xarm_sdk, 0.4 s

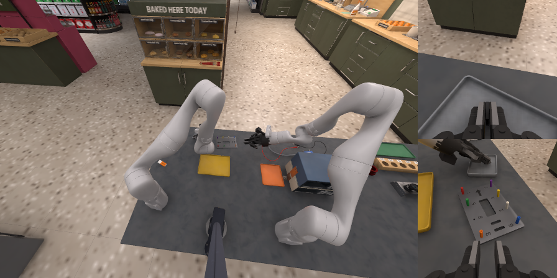R 520 -111 87, 12 81 -57, 99 -15 0, 16. L 555 218 28, 76 27 -60, 34 -94 0, 5. Camera -86 17 820, 61 14 -78, 22 -98 0
right.set_servo_cartesian([520.2, -111.2, 87.1, 179.5, -55.5, 82.0])
right.set_gripper_position(159)
left.set_servo_cartesian([554.5, 218.0, 27.9, 179.9, -53.4, 19.9])
left.set_gripper_position(47)

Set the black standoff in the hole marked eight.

right.set_servo_cartesian([520.2, -111.2, 87.2, 179.5, -55.5, 82.0])
left.set_servo_cartesian([554.1, 215.4, 47.7, 179.1, -52.9, 19.0])
left.set_gripper_position(62)
